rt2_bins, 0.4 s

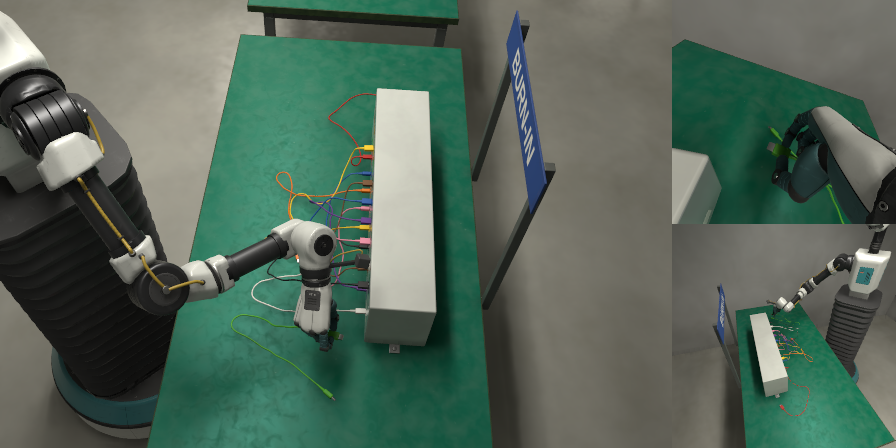R 273 -626 104, 16 -24 -96, -83 -56 0, 4, tips 18 34 106, 20 60 108, 6 45 63, -10 43 56, -22 42 51. Base. Camera -122 -1050 1344, 39 42 -82, 76 -64 3

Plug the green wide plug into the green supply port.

0 139 184 150 129 129 185 255 128 128 128 128 128 129 128 128 128 128 128 128 128 128 128 128 128 128
